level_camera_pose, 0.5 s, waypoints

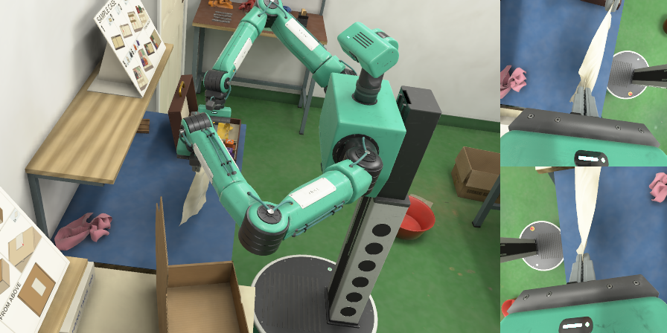R -11 967 1385, 1 94 -33, -100 0 -2, 2. L -49 932 1185, 1 94 35, 100 0 -4, 2. Base. Camera 2007, 8 61 79, 99 -13 0
R497742596501594467400500498002 L488733546501594535600500496002 B500500500

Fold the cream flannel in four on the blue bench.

R493737598498598483400499505003 L491737543502591541600500494003
